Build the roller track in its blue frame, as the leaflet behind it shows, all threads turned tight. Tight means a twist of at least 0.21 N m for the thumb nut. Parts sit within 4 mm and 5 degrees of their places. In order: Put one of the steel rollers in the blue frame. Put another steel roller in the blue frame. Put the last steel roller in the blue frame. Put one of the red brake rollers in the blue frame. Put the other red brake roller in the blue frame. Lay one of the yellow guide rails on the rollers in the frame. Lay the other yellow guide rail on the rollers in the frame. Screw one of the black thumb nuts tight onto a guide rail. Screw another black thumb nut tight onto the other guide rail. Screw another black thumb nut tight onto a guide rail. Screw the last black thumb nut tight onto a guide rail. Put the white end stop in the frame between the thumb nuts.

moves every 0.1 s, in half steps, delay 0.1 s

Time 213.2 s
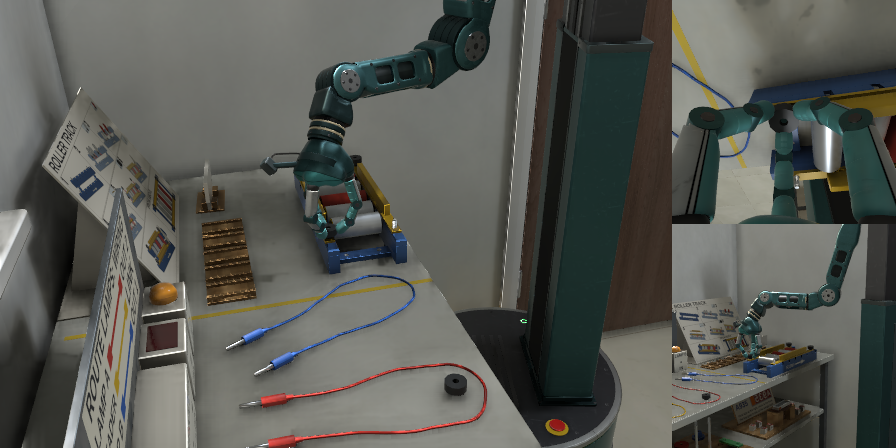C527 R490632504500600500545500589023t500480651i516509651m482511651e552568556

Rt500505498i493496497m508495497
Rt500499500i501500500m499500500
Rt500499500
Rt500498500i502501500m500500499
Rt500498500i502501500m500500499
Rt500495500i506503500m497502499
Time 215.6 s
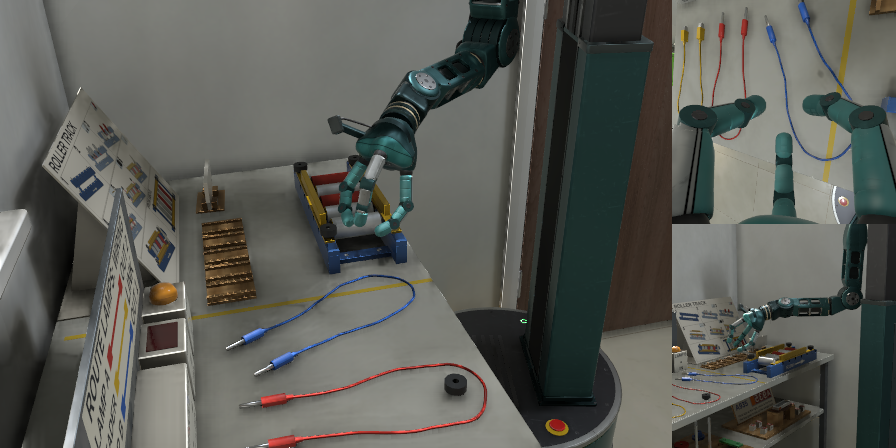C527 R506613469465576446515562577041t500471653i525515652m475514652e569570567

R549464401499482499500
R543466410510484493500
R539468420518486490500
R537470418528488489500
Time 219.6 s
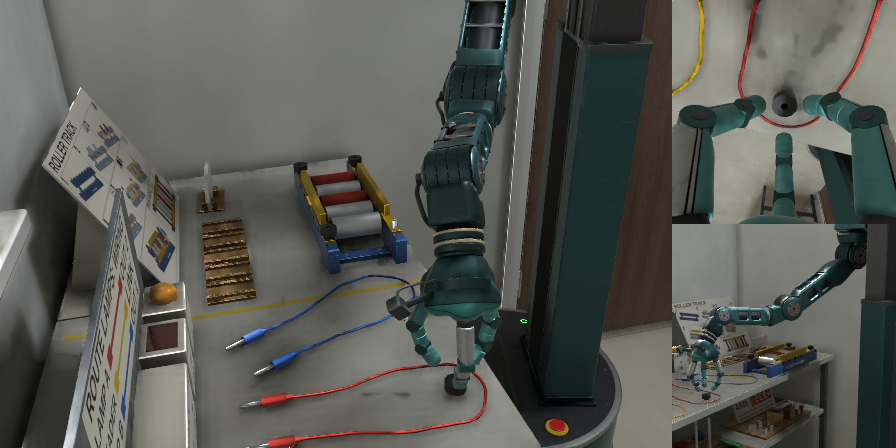C527 R532638418500600500498500600041t500471653i525515652m475514652e550576499

hold
hold
R500510503
R500520503
R500524503
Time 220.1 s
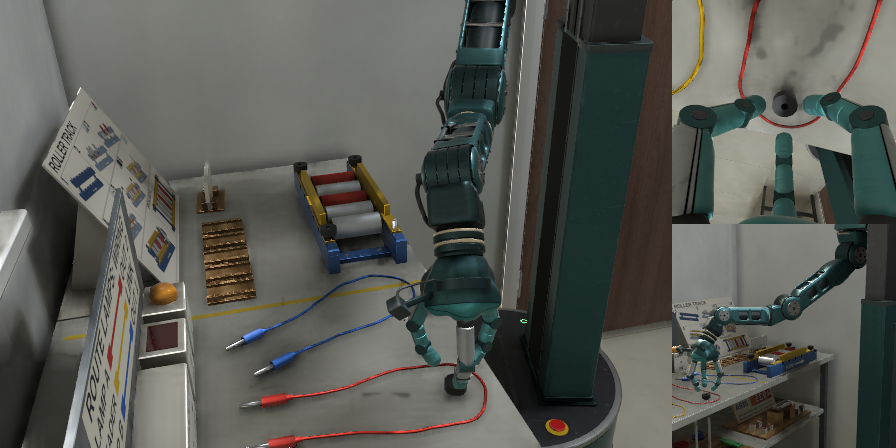C527 R532639418500600500498500600041t500471653i525515652m475514652e550576499

R500522500
R500524500
R500522500
R500512500500500500500
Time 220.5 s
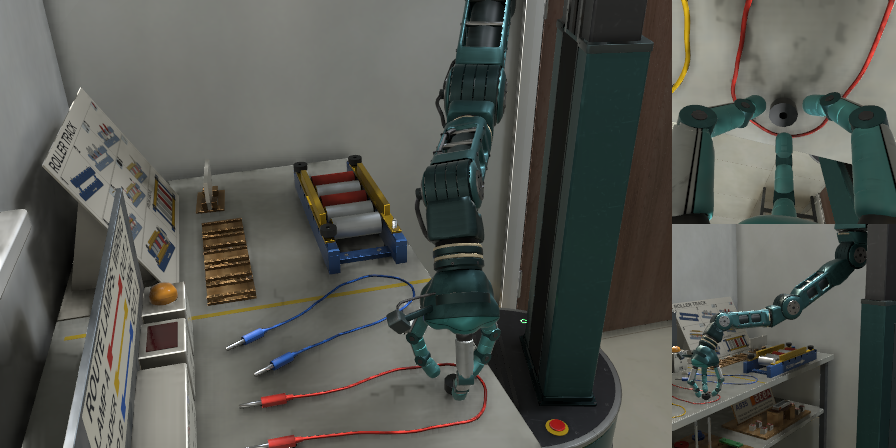C527 R532644418500600500498500600041t500471653i525515652m475514652e550575498

hold
hold
Rt500503500i498499500m502499500
Rt500505500i496498500m504498500
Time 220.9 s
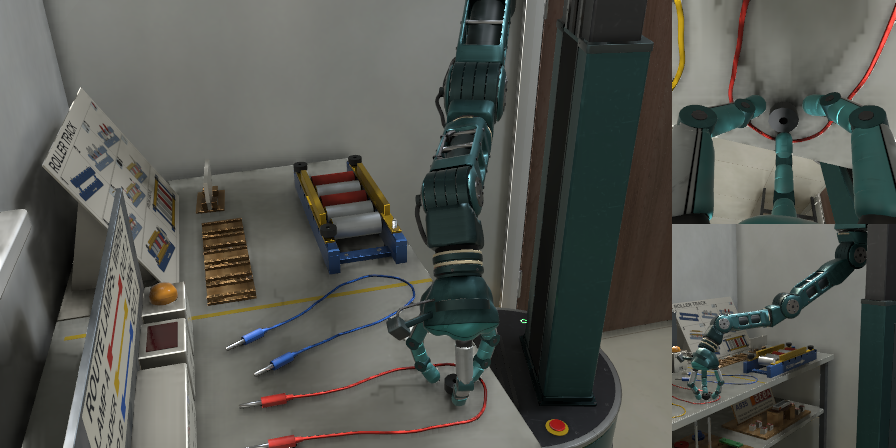C527 R532645418500600500498500600040t500472653i525514652m476514652e549574498

Rt500505500m504497500
Rt500505500i496498500m504497500
Rt500504500i496498500m504497500
Ri496498500
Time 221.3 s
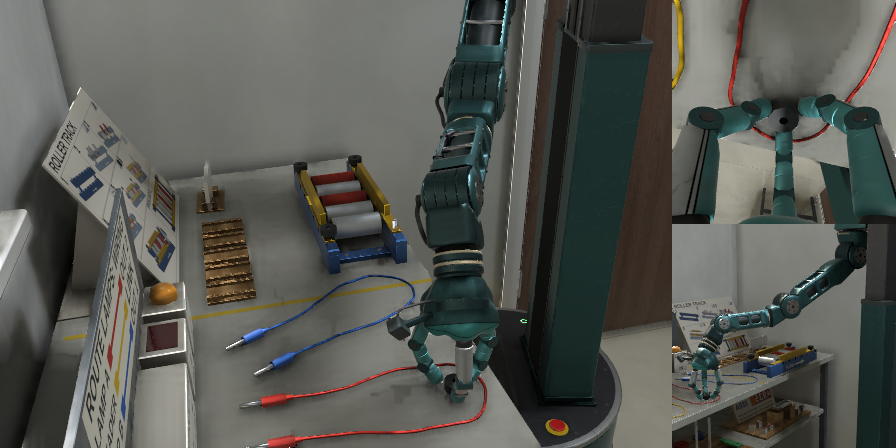C527 R532645418500600500498500600030t500478653i521512652m480512653e549574498

Rt500504498i496497498m505497498
Rt500510495i488493494m513493493
Rt500513494i484491492m517490491
Rt500511495i486492493m514492492
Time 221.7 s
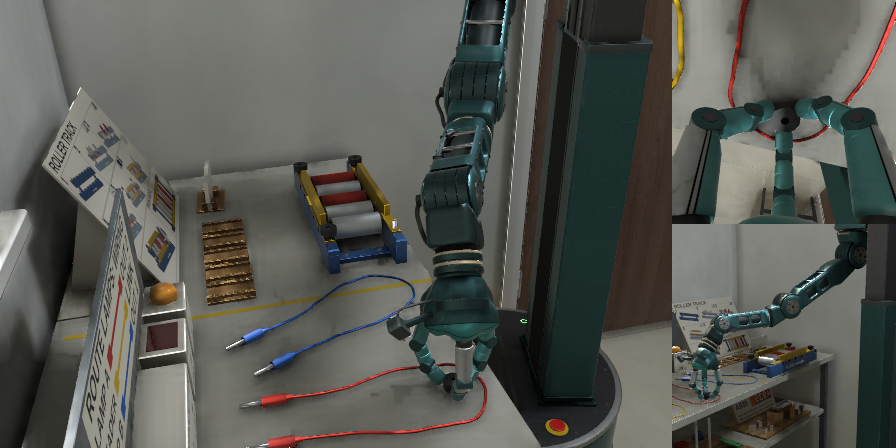C527 R532645418500600500498500600024t500481652i519511652m482510652e549574498

Rm514492493
Ri487493493
hold
hold
R500496500
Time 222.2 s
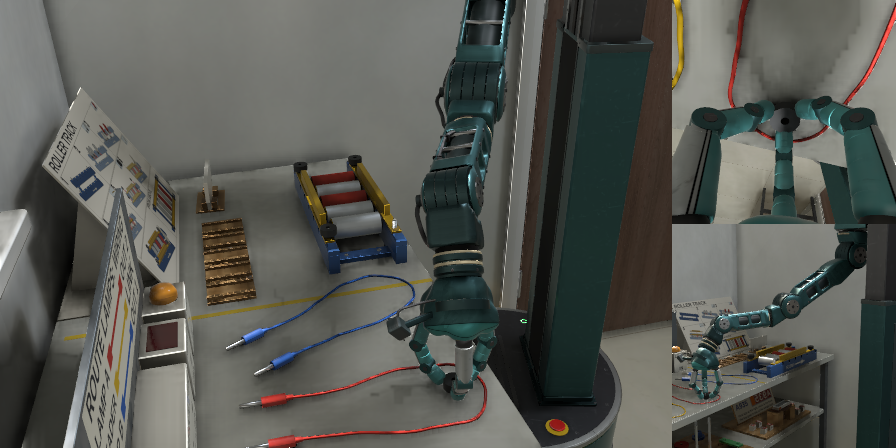C527 R532645418500600500498500600024t500481652i518511651m483510652e549574498

R500486500e500486500
R500476503e500474500
R500466500e500464500
R501460501e500464500
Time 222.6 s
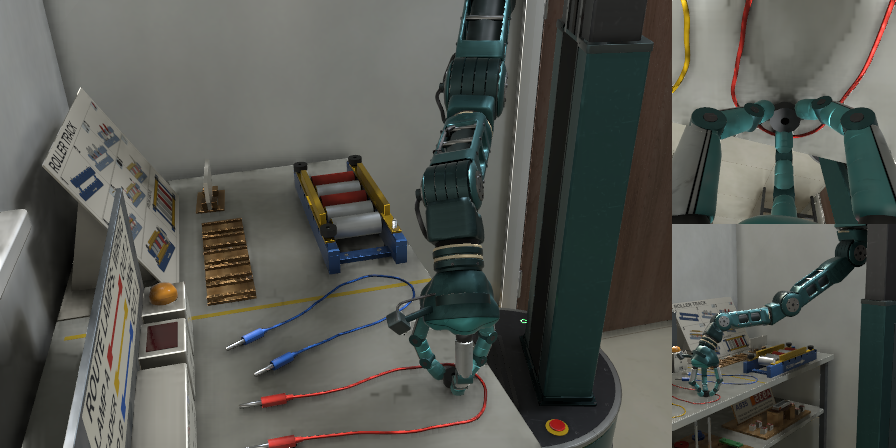C527 R532642418500600500498500600024t500481652i518511651m483510652e549572498

R500450500e501462501
R500446500e500462503
R499454501e500460500
R500460503e500458500
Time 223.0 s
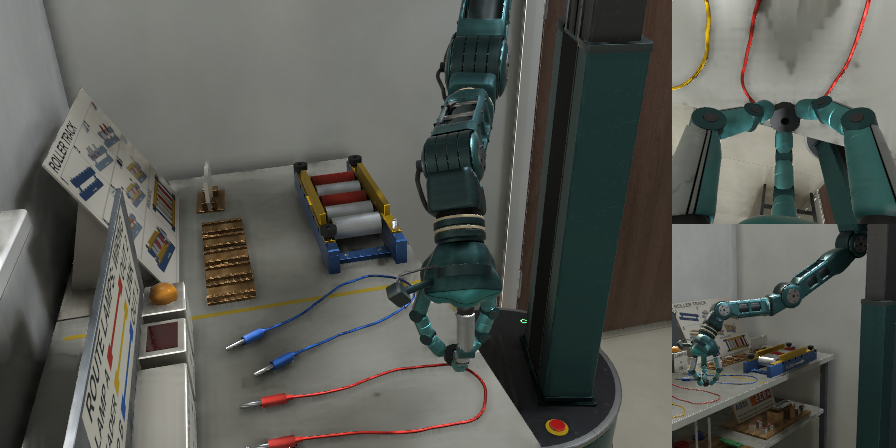C527 R532632418500600500498500600024t500481652i518511651m483510652e550564498

R500456500e500456500
R500458500e500456500
R500458500e500456500
R501458501e500456500
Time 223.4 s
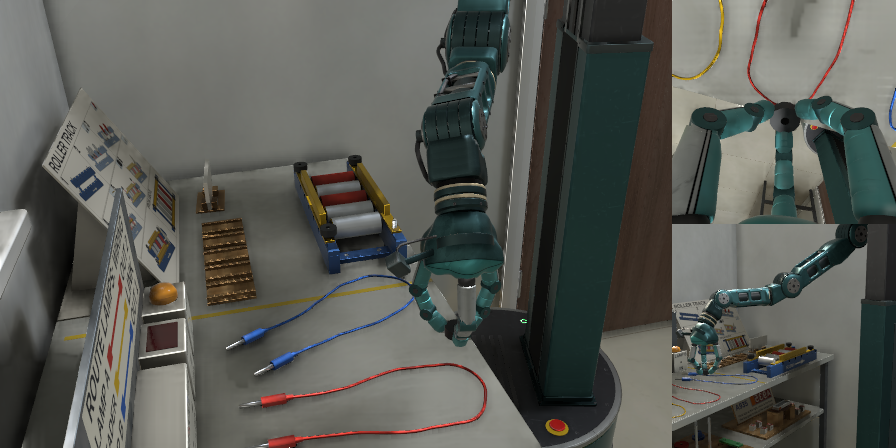C527 R532623418500600500498500600024t500481652i518511651m483510652e550554498

R500456500e500456500
R500458500e500456500
R500456500e500458500
R500456500e500458500
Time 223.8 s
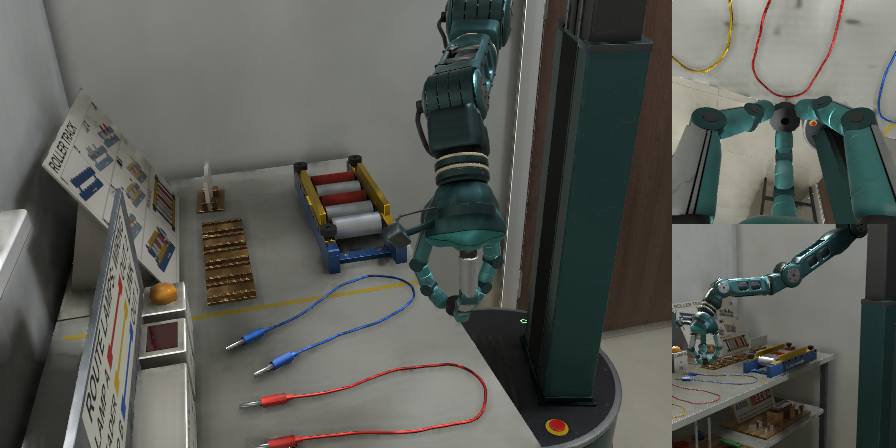C527 R532614418500600500498500600024t500481652i518511651m483510652e550545498

R500460500e500458500
R500460500e500460500
R500460500e500460500
R501460501e500460500
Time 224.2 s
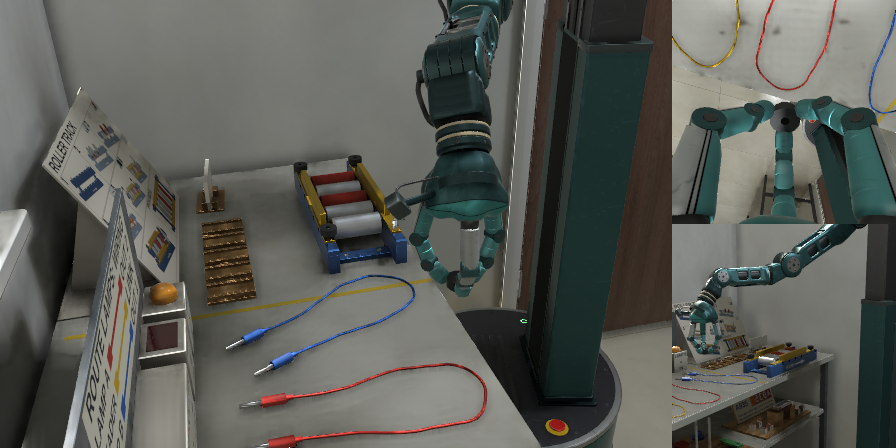C527 R532604418500600500498500600024t500481652i518511651m483510652e550534498

R501458501e500458500
R500458500e500456500
R500456500e500458500
R499458501e500458500
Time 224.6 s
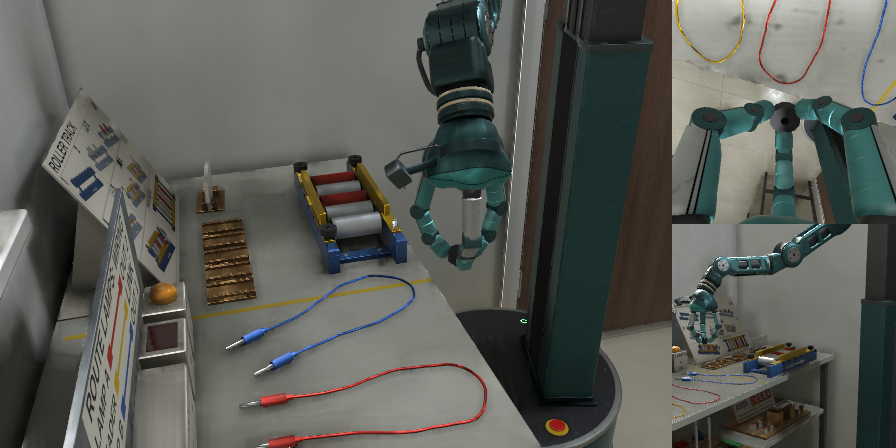C527 R532596418500600500498500600024t500481652i518511651m483510652e550527498

R499458501e500456500
R500462500e499454499
R500470500e499452496
R500480500e500466497
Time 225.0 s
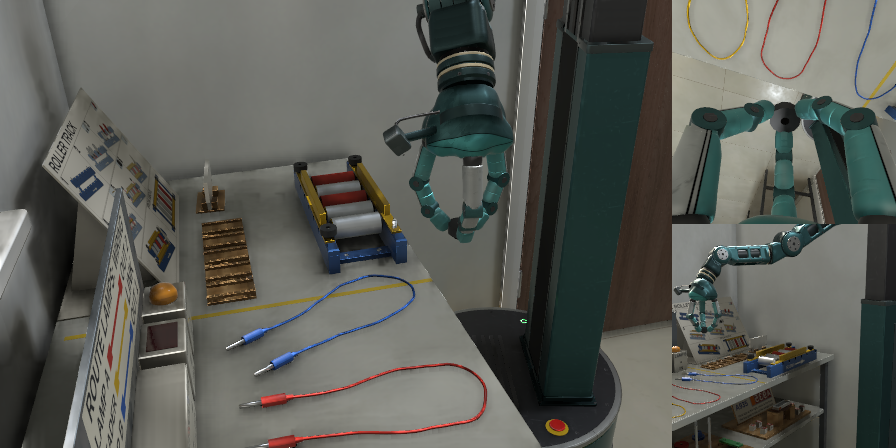C527 R532586418500600500499500600024t500481652i518511651m483510652e549515498

R500488500e500486500
hold
hold
R500500503499498501500
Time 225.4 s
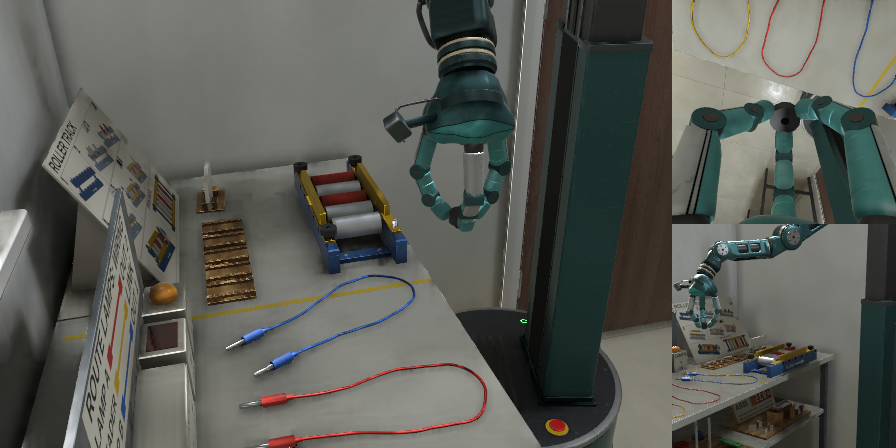C527 R532584418500600500499500600024t500481652i518511651m483510652e549513498

R498504513490482504500
R498510527483466508500
R495514541479454513500
R492518552472438520500
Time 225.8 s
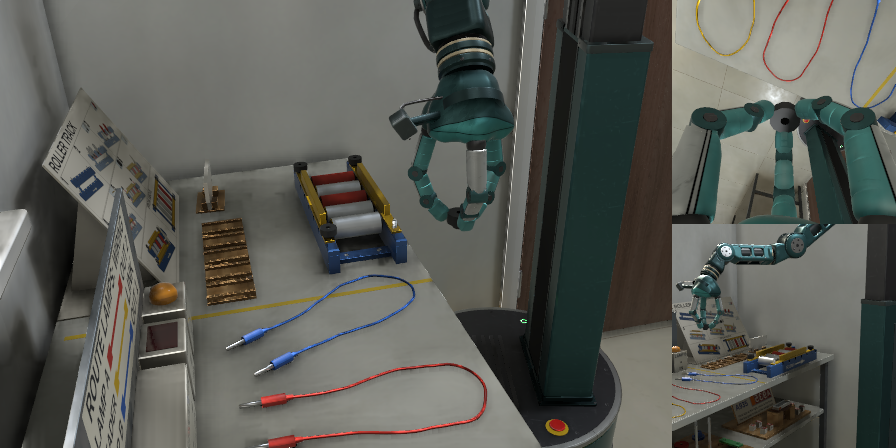C527 R532586421496600491481508598024t500481652i518511651m483510652e550527509

R492524561469424528500
R492526564470420535500
R492526564474422539500
R492528564480422545500
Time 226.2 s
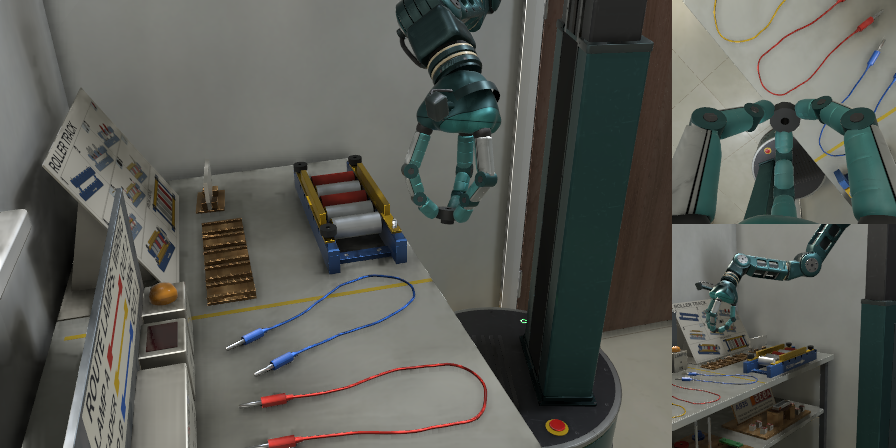C527 R530590432487594468437517575024t500481652i518511651m483510652e551539525

R492528564484424549500
R492528564490426552500
R491528565497428557500
R491528565501430561500
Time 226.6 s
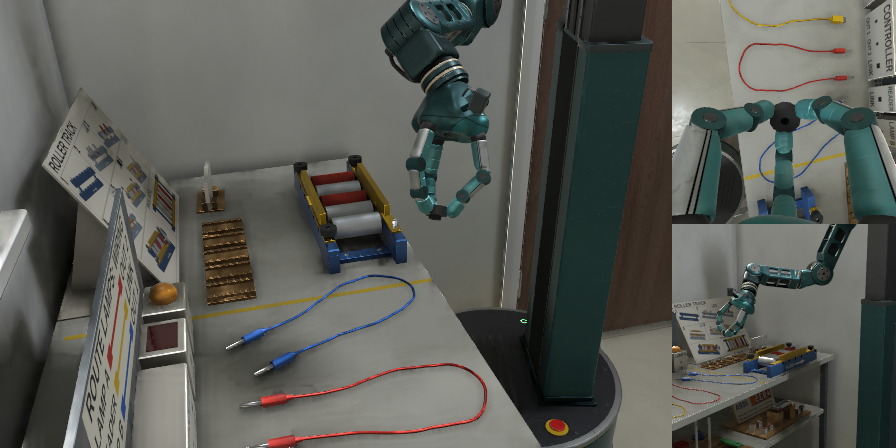C527 R528595445480582447404494527024t500481652i518511651m483510652e554546539

R491528565507432561500
R491528565514432562500
R491526565521434564500
R491526565526436564500
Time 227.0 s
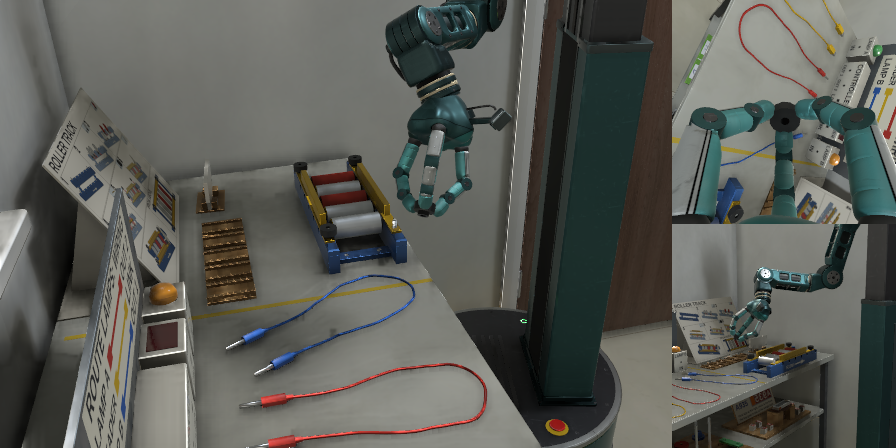C527 R526602461474574437420447471024t500481652i518511651m483510652e560550551

R490526564532436561500
R490526564536434557500
R490526564539432551500
R491526562543432547500
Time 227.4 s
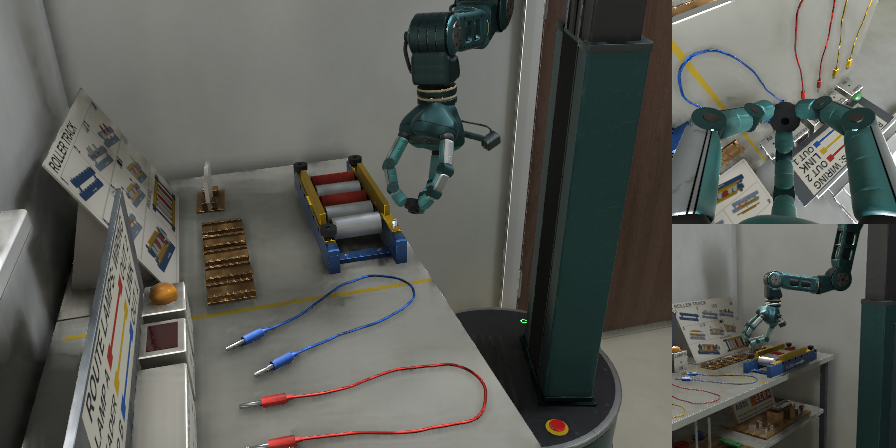C527 R524608476472576442473435429024t500481652i518511651m483510652e564552557

R490526561546432541500
R488524559548430534500i487492494m513491493
R490524558548426526500i487492494m513491493
R491524556551426517500i487492494m513491493
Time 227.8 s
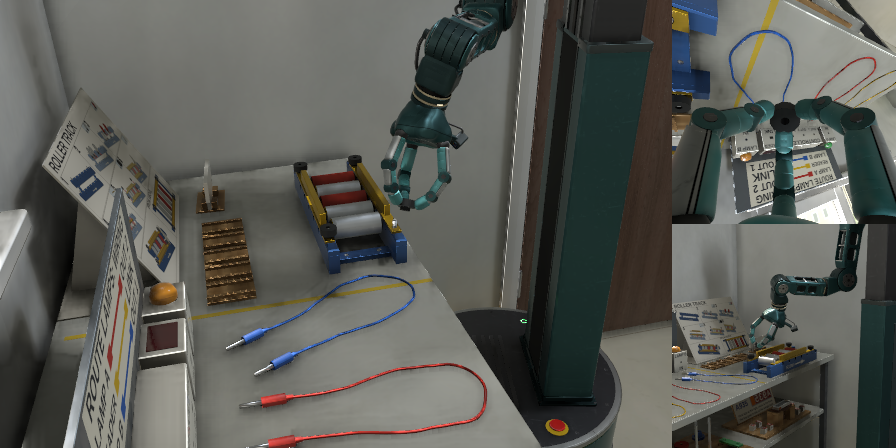C527 R522613490477587456531464412024t500481652i518511651m483510652e567552560

R490522555552426510500m513491493
R488522554551424503500i487492493m513491493
R490524552547426496500i487492493m513491493
R491530548542430492500i487492493m513491493
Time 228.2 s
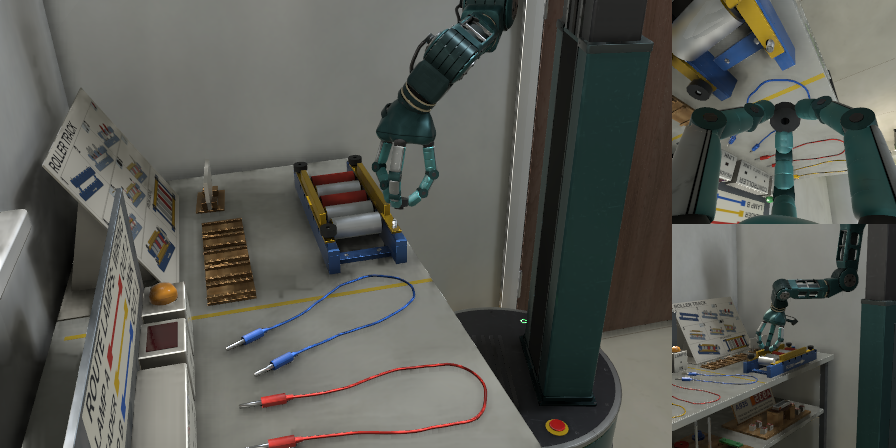C527 R520619502491598482577495437024t500481652i518511651m483510652e566552561

R493534538533442490500i488492494m513491493
R497536523518466493500i488492494m513491493
R500532508i487492494m513491493
R500518503500498500500i487492494m513491493
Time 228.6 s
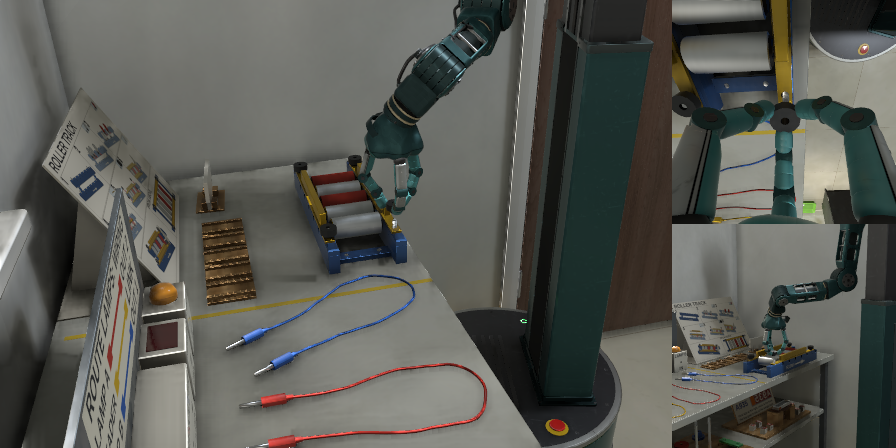C527 R519626510500600500594500466024t500481652i518511651m483510652e566552560

Ri487492493m513491493
R501500501t500510496i487491493m513491493
Ri488492493m513491493
R500502500i488492493m513491493
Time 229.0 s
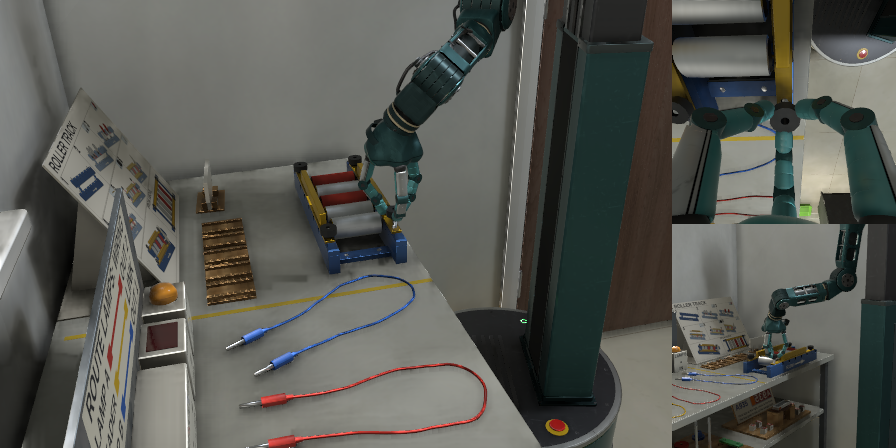C527 R519628510500600500594500467024t500481652i518511651m483510652e566552560

R500508500i488492494m512491494
R501510501i488492494m512491493
Ri488492494m513491493
R500502500i488492494m512491493
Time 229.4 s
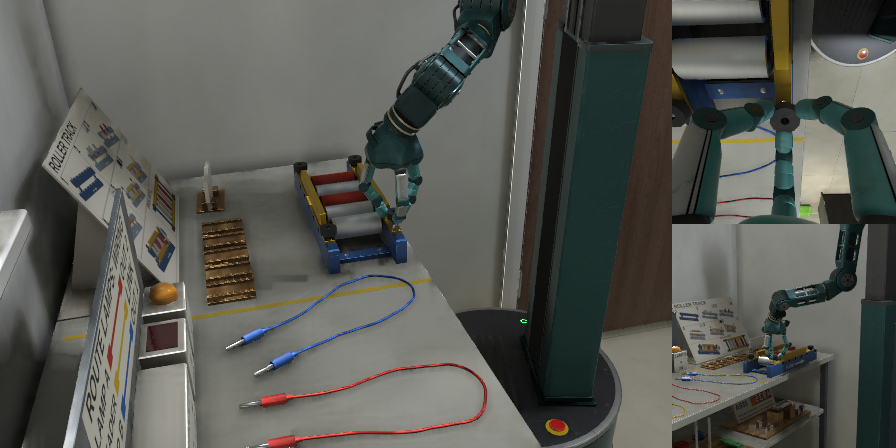C527 R519629510500600500594500467024t500481652i518511651m482510652e566552560

Ri488492494m512491493
Ri488492494m512491493
Ri488492494m512491493
R500504500i488492494m512491493
R500508500i488492494m512491493
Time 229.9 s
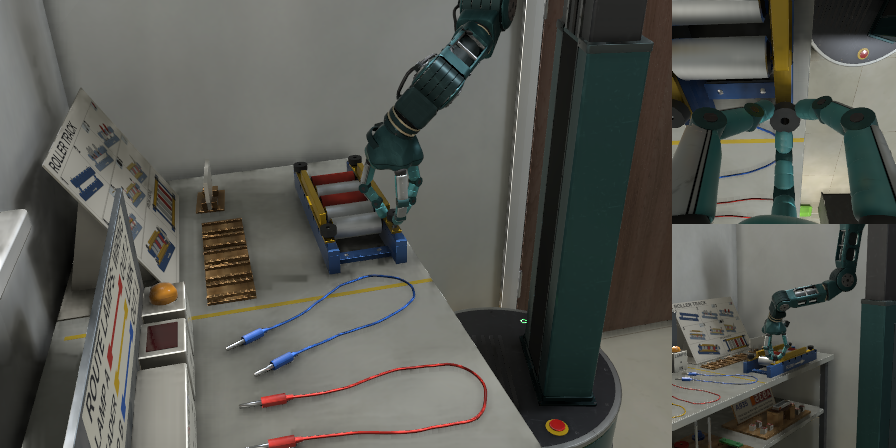C527 R519630510500600500594500467024t500481652i518511651m483510652e565552560

R500510500i488492494m512491493
R500508500i488492494m512491493
Ri488492494m512491493
Ri488492494m512491493
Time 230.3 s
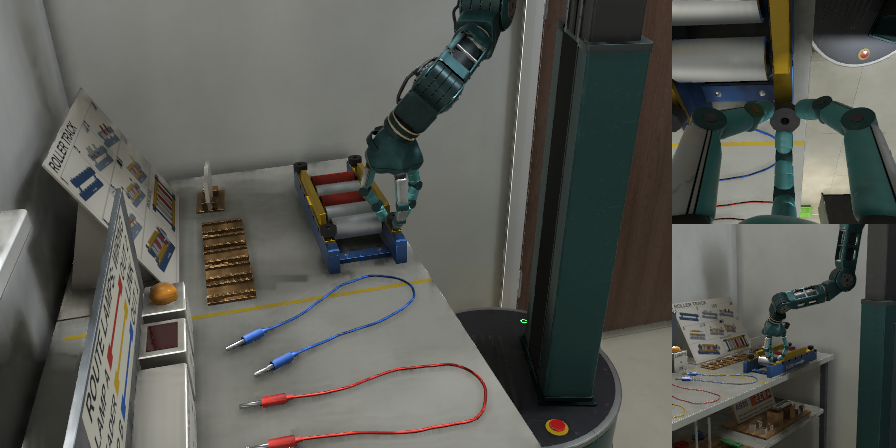C527 R519631510500600500594500467024t500481652i518511651m483510652e565552559

Ri488491494m512491494
Ri488491494m512491493
R501502499500516500500i488491494m512491493
R501502499500556500500i488492494m512491493
R501502499500590500500i488492494m512491494
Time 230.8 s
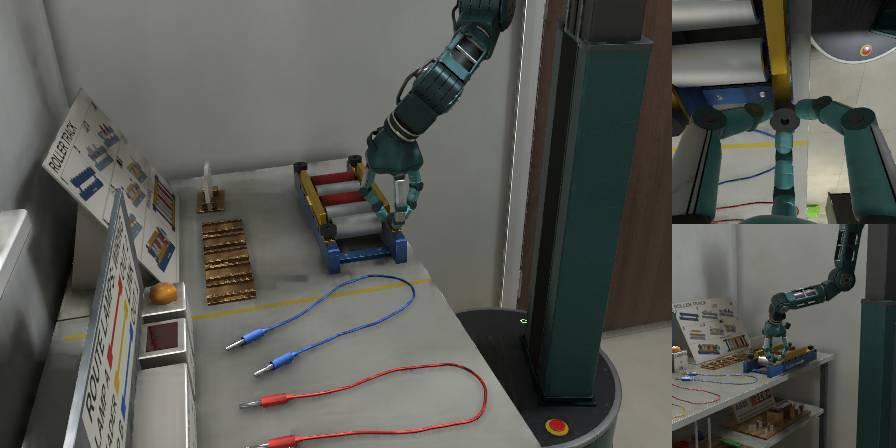C527 R519632510500600500591500458024t500480652i518510651m483510651e565552558

R501502499501606499500i488492494m512491494
R501502499501608499500i488491494m512491493
R501502499501608499500i489492494m512491493
R500500497499606499500i489492494m512491493
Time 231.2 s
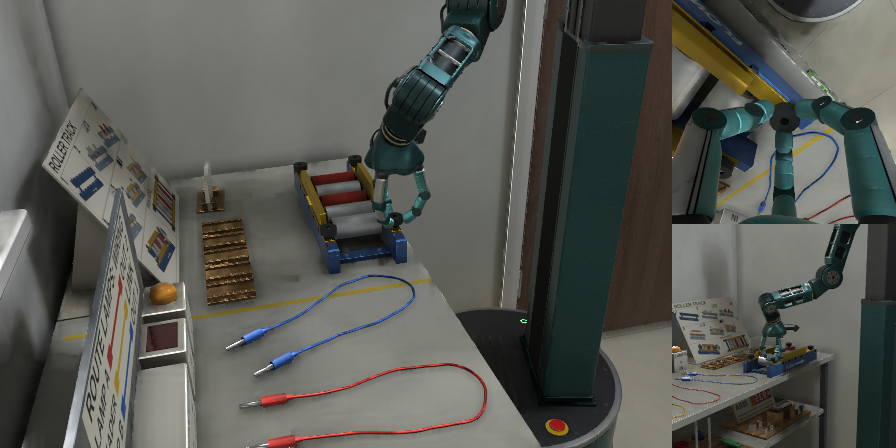C527 R519632510499600500526500404024t500480652i518510651m483510651e556548545

R500500497499606499500i489492494m512491494
R499502499500606497500t500511495i489491494m512490493
R499502499500608497500i489491494m512490493
R499502499500608500500i489491494m512490493
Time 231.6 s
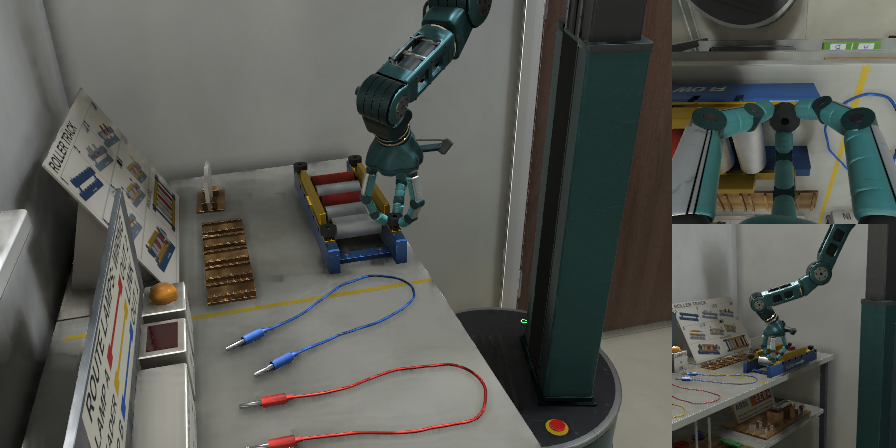C527 R519632510500600500450500413024t500481652i518510651m483510651e548546541

R499502499500608500500i488491494m512490493
R499500499499606499500i488491494m512490493
R499502499499606499500i488491494m512490493
R499502499499608499500i488491494m512490493
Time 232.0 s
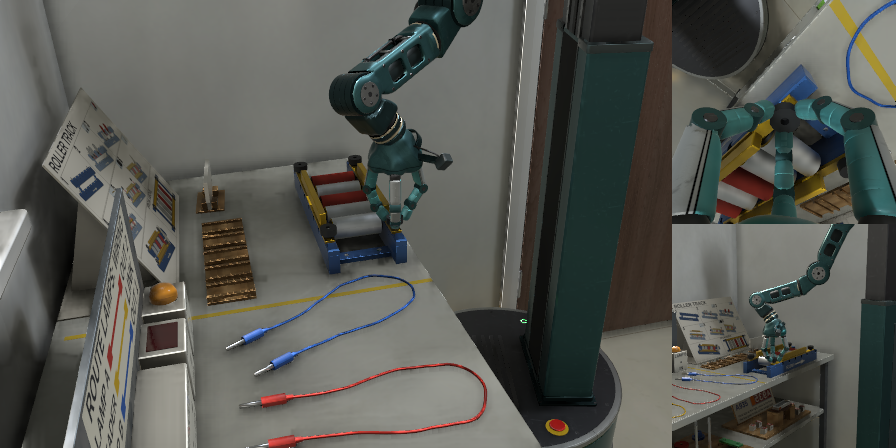C527 R519632510500600500407500464024t500481652i518510651m483510651e546546544

R499502499497608500500i488491494m512490493
R497502500499608501500i488491494m512490493
R497502500499606501500i488491494m512490493
R497502500499606501500i488491494m512490493
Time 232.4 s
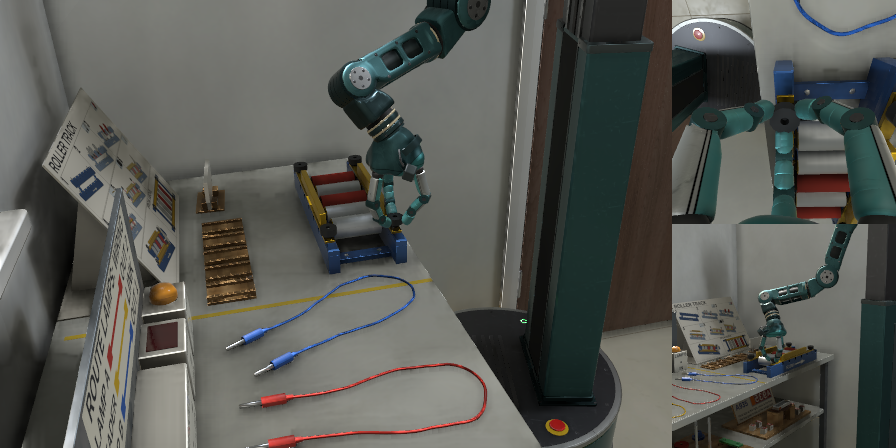C527 R519632510500600500409500542024t500481652i518510651m483510651e551549553

R497502500499608501500i488491494m512490493
R497502500499608501500i488491494m512490493
R499502501499606501500i489491494m512490493
R499502501499604501500i489491494m512490493
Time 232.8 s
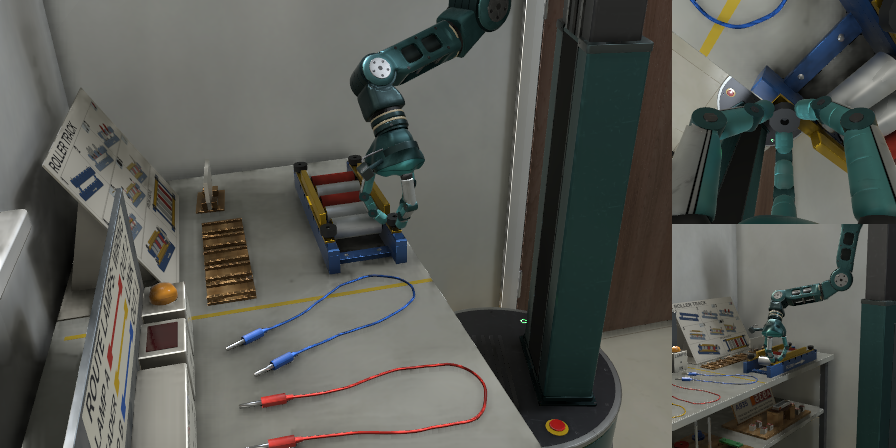C527 R519632510501600500466500594024t500481652i518510651m482510651e562552562

R499502501499598501500i489491494m512490493
R499502501500588503500t500509496i491493495m510492495
R499502501500556503500t500503499i496497499m504497499
R499500501499522501500t500499500i501500500m499500500
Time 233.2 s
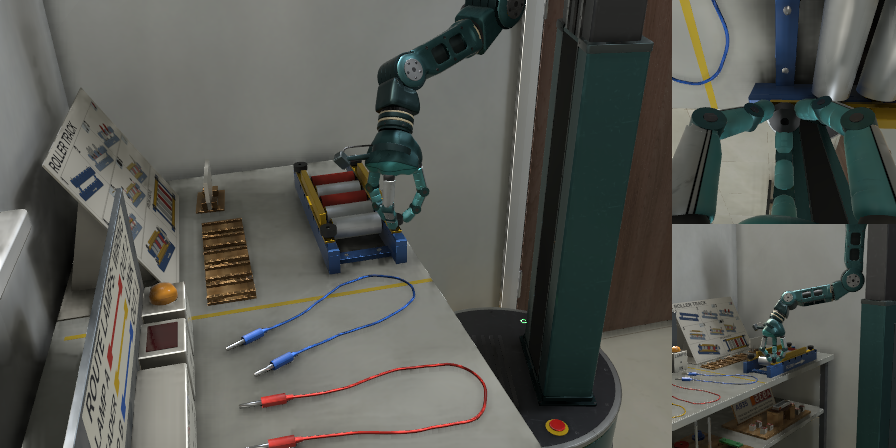C527 R519632510500600500533500595024t500481652i518511651m482510652e570553568

R499498501500506500500
R499496501501498501500t500498500i501501500m499501500
R500492500501466501500t500498500i502501500m499501500
R501488499500432500500t500494500i505503500m496502500
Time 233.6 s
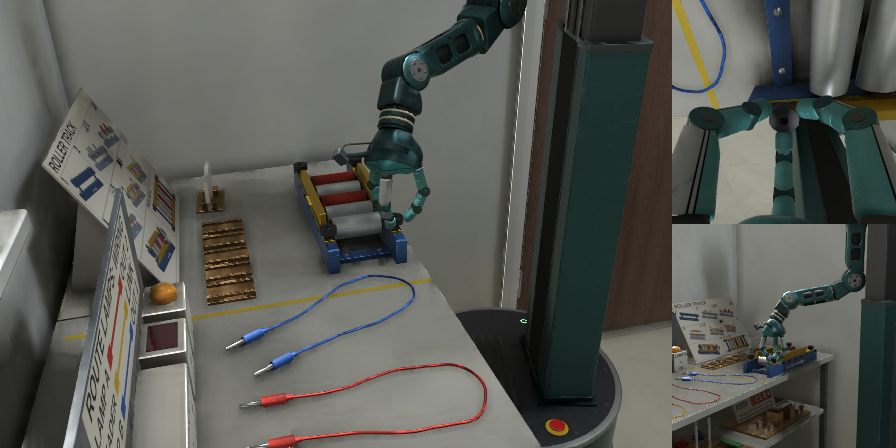C527 R519631510500600500528500596029t500477652i520511652m480511652e571553569

R500488497500410500500t500493500i505503500m495503500
R497494497500400500500m495503500
R497500497500396500500i503502501
R499500499499396499500
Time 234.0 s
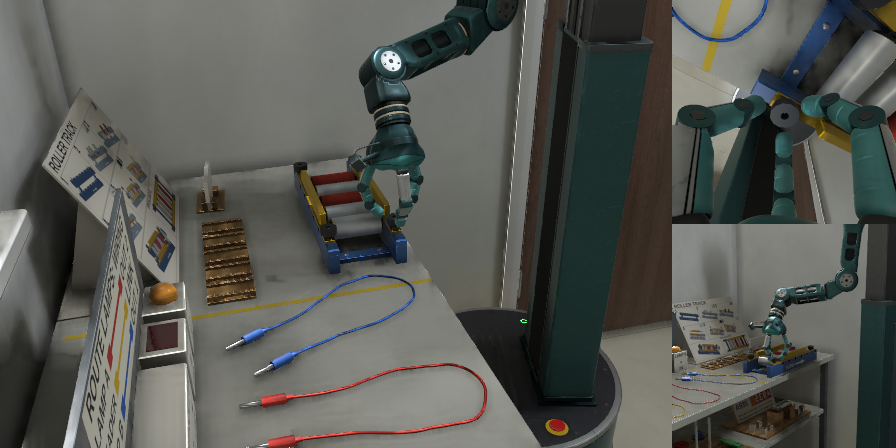C527 R519629510499600500458500591041t500470652i525514652m475514652e563552563

R499500499501396499500
R499500499501396499500
R500500500501396499500
R500500500501396499500
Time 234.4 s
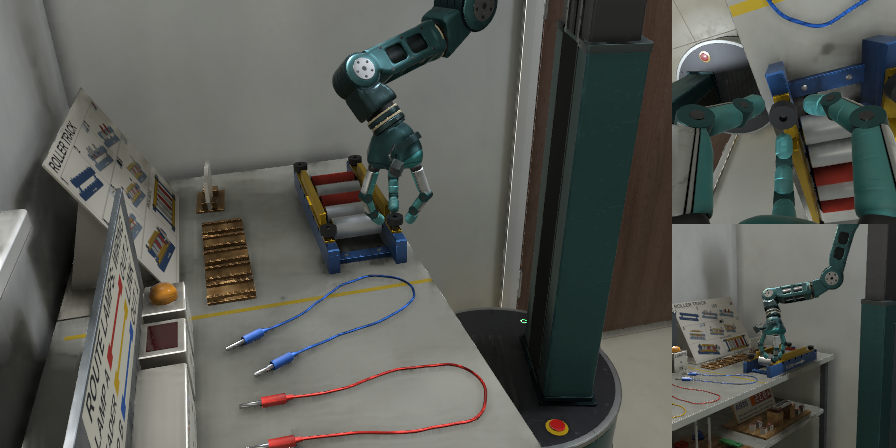C527 R519629509500600499411500545043t500470652i526515653m474515652e555551556

R500502500503396500500
R500508500503396500500
R500510500501396499500
R501504499500396500500
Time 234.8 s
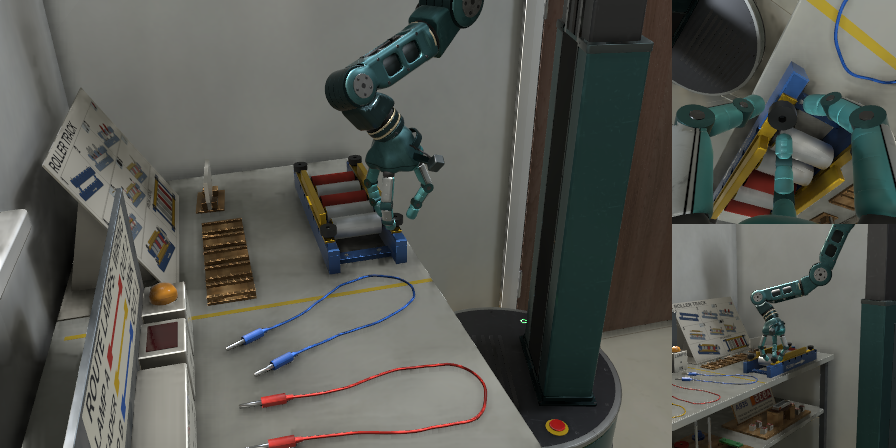C527 R519631510500600500405500469043t500470652i526515653m474515652e547547547

R501500499500396500500
R501500499500396500500
R501496499501396501500
R501494501501396501500
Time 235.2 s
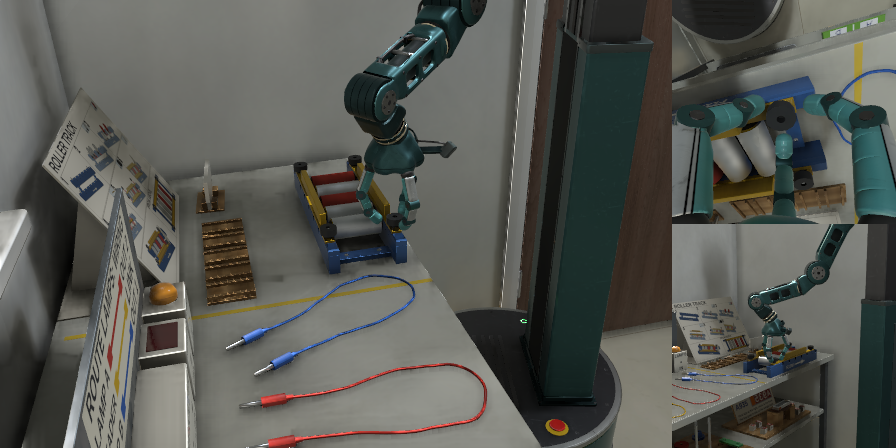C527 R519631509500600500463500407043t500470652i526515653m474515652e549546541

R501492501500396500500
R501494501500398500500
R501496501501398501500
R501498501500396503500
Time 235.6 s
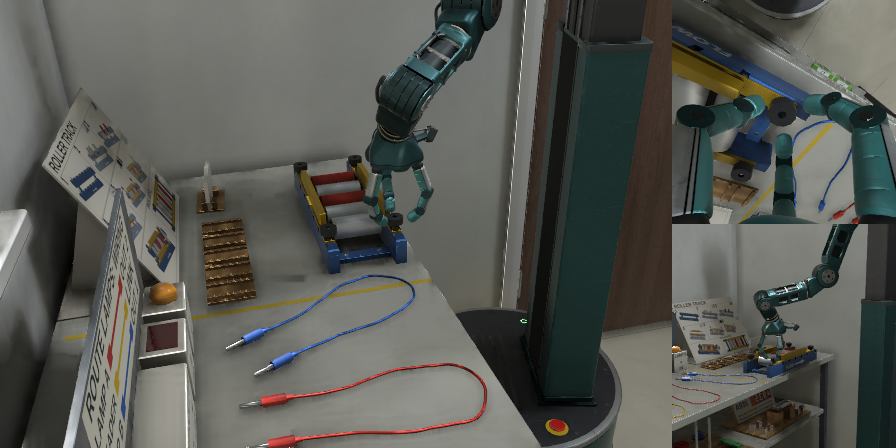C527 R519629509501600500530500405043t500470652i526515653m474515652e555548545

R500500500499396501500
R501502501500396500500
R501500501500396500500
R501500501499396501500
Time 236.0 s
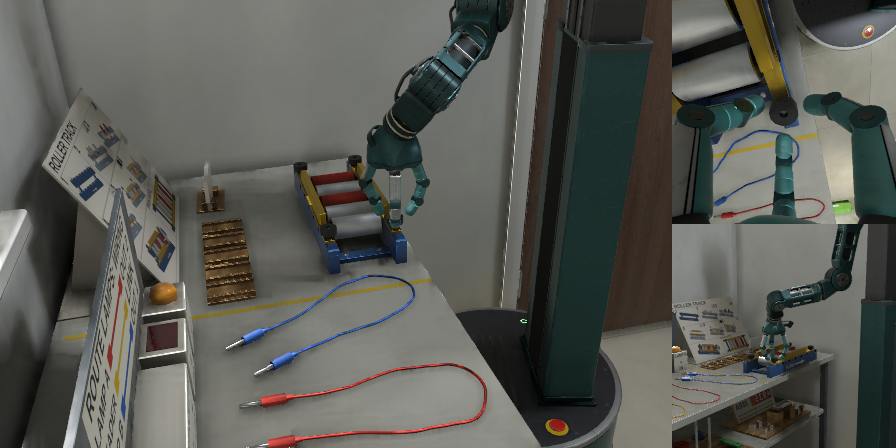C527 R519629510500600501588500453043t500470652i526515653m474515652e563551555

R500504503499396501500
R500510503499398499500i499500500
R499510501497424500500t500506500i496497500m505497500
R499508501496464501500t500510500m508495500
